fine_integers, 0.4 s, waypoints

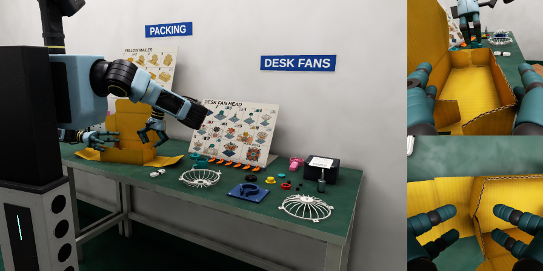R 417 -129 82, -12 21 -97, -4 97 22, 41, tips 19 -29 113, 19 28 113, -19 28 113, -19 -29 113. L 401 83 87, 6 -99 -9, -99 -6 -8, 112, tips 19 66 131, 19 -66 131, -19 -66 131, -19 66 131. Base. Camera -736 -784 455, 92 32 -24, 33 -94 0
41658,-12863,8238,789,-30098,-3309,4096,1857,-2886,11303,1857,2830,11291,-1857,2849,11314,-1857,-2866,11284,40128,8321,8681,12801,-13060,12732,11170,1852,6576,13137,1857,-6574,13117,-1857,-6555,13121,-1857,6606,13110,0,0,0

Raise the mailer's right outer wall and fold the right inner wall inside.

42645,-8868,4805,653,-29667,-4968,4112,1857,-2885,11310,1857,2855,11299,-1857,2883,11293,-1857,-2839,11242,40086,8343,7693,13031,-12541,12268,11170,1853,6568,13165,1857,-6640,13048,-1857,-5936,13393,-1857,6187,13296,-24,-35,-1
